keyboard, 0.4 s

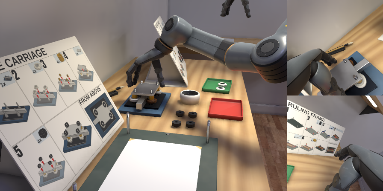R 411 101 1366, 0 100 0, -74 0 68, 96, tips 17 -13 122, 29 106 123, 6 107 125, -18 107 121. L 12 314 1017, 0 100 -1, 97 -1 -25, 92, tips 17 9 123, 28 -97 126, 6 -102 124, -17 -101 121. Camera 395, 0 34 94, 100 0 0

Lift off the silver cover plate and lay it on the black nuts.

L> f15 x1 thumb 0 -1 0 index 0 -2 0
